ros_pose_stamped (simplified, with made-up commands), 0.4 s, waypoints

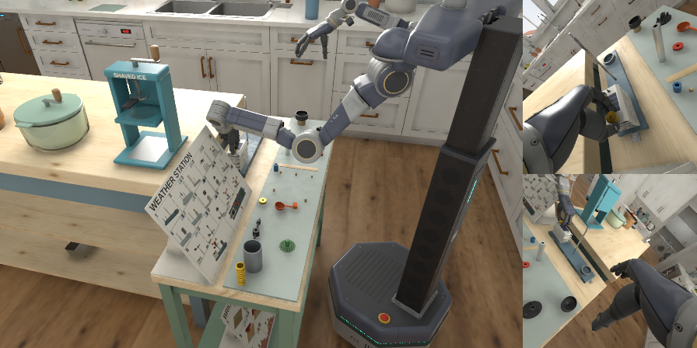R 584 -116 1118, 10 14 -99, 57 80 17, 96, tips 15 -12 123, 21 106 124, 4 106 125, -13 107 122, -28 104 102. L 553 383 917, 0 0 -100, -62 79 0, 20, tips 16 -29 125, 24 -63 125, 6 -65 125, -10 -42 56, -22 -42 51. Base. Camera -356 1167 1705, 56 -57 -61, -73 -69 -2
right_pose: {position: {x: 0.5844, y: -0.1156, z: 1.1176}, orientation: {x: 0.301, y: 0.950, z: 0.082, w: 0.027}}
right_gripper: {position: 0.0960}
right_thumb: {thumb_x: 0.0149, thumb_y: -0.0120, thumb_z: 0.1231}
right_index: {index_x: 0.0211, index_y: 0.1057, index_z: 0.1242}
right_middle: {middle_x: 0.0039, middle_y: 0.1063, middle_z: 0.1253}
right_ring: {ring_x: -0.0125, ring_y: 0.1067, ring_z: 0.1216}
right_little: {little_x: -0.0281, little_y: 0.1044, little_z: 0.1022}
left_pose: {position: {x: 0.5533, y: 0.3827, z: 0.9166}, orientation: {x: -0.327, y: 0.945, z: 0.000, w: 0.001}}
left_gripper: {position: 0.0201}
left_thumb: {thumb_x: 0.0161, thumb_y: -0.0289, thumb_z: 0.1246}
left_index: {index_x: 0.0242, index_y: -0.0635, index_z: 0.1253}
left_middle: {middle_x: 0.0064, middle_y: -0.0646, middle_z: 0.1253}
left_ring: {ring_x: -0.0097, ring_y: -0.0424, ring_z: 0.0562}
left_little: {little_x: -0.0218, little_y: -0.0416, little_z: 0.0514}
base: {forward: 0.0000, left: 0.0000, turn_left: 0.000}

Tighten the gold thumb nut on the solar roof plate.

left_pose: {position: {x: 0.5529, y: 0.3833, z: 0.9158}, orientation: {x: -0.644, y: 0.765, z: 0.005, w: -0.002}}
left_gripper: {position: 0.0316}
left_thumb: {thumb_x: 0.0162, thumb_y: -0.0248, thumb_z: 0.1245}
left_index: {index_x: 0.0243, index_y: -0.0710, index_z: 0.1253}
left_middle: {middle_x: 0.0065, middle_y: -0.0708, middle_z: 0.1252}
left_ring: {ring_x: -0.0097, ring_y: -0.0419, ring_z: 0.0597}
left_little: {little_x: -0.0213, little_y: -0.0401, little_z: 0.0544}
